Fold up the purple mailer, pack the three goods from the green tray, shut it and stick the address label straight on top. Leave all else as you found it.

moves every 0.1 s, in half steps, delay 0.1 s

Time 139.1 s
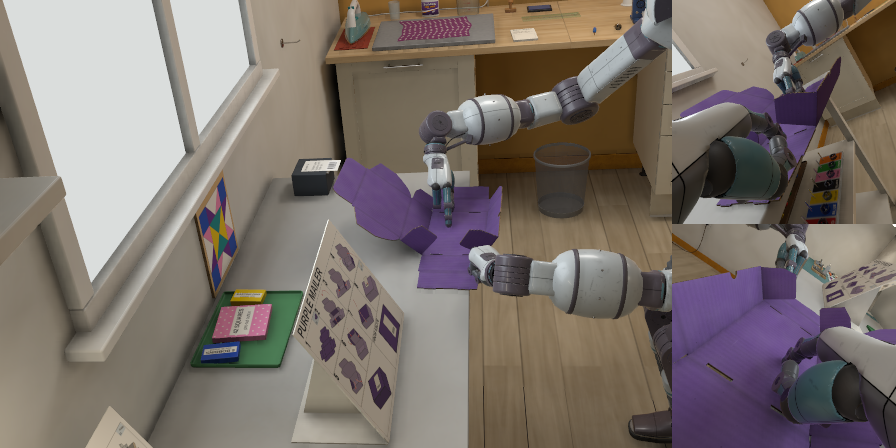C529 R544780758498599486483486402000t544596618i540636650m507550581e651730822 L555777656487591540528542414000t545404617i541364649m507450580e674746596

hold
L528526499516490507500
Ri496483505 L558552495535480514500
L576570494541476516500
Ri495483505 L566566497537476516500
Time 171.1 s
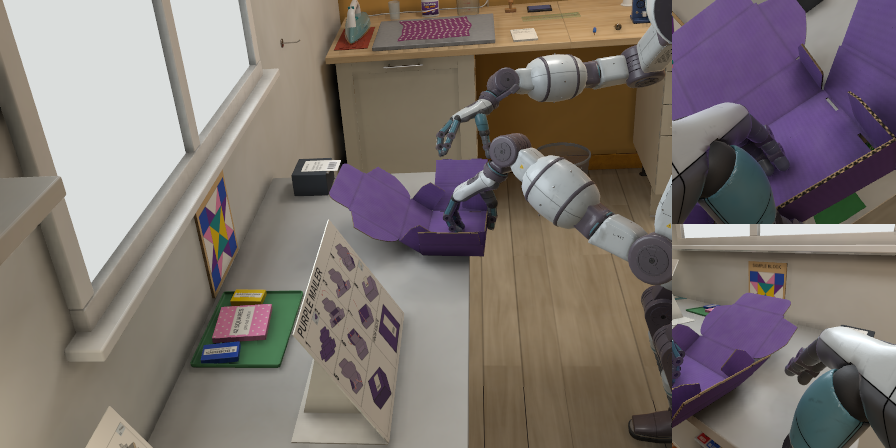C529 R565754803487582444403478491119t521486652i530630654m506630655e711720854 L561774725509600499597491479062t522483654i530404654m506398654e653755639

R426514505457530478500
R426516503457528478500
R424520500457526478500
R420526494457522480500
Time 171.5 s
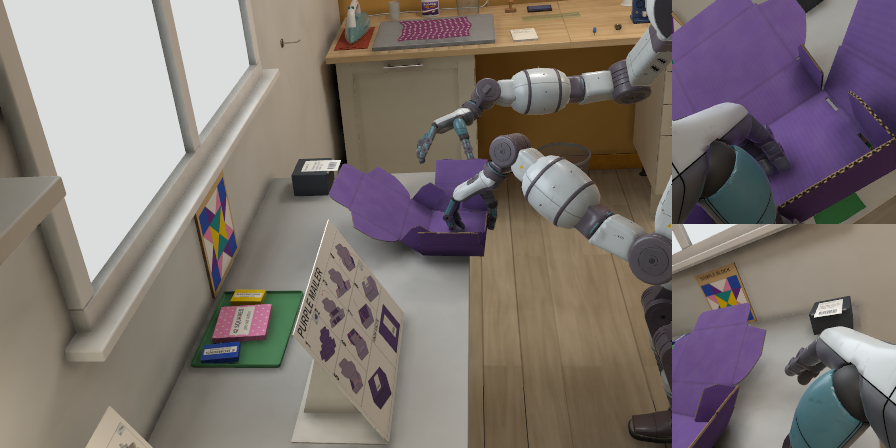C529 R552756802486565425401493513119t521486652i530630654m506630655e699728845 L561774725509600499597491479062t522483654i530404654m506398654e653755639

R423538482463510486500
R432548465470496491500
R444548453474488497500
R456540448478486499500
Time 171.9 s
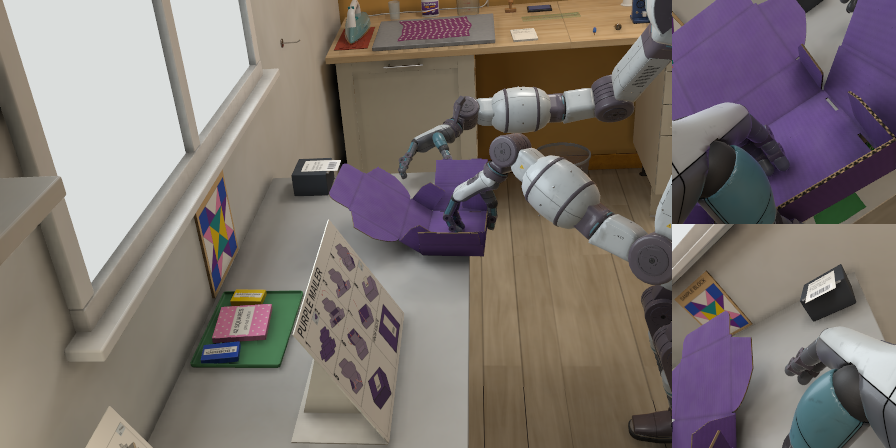C529 R535763796489541409402511517119t521486652i530630654m506630655e682736833 L561774725509600499597491479062t522483654i529404654m506398654e653755639

R472526447482490497500
R484514449482494493500
R490508450482496491500
R488504453483494489500
